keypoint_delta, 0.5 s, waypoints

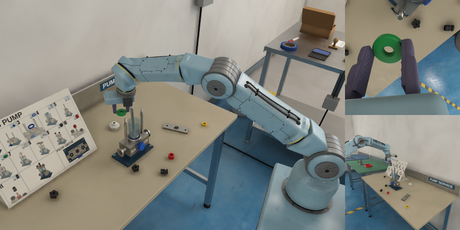R -142 688 962, -7 97 22, 96 1 27, 37. Base. Camera 1752, 3 59 80, 100 -5 0

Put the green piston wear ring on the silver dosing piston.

R530480553516500509502500492
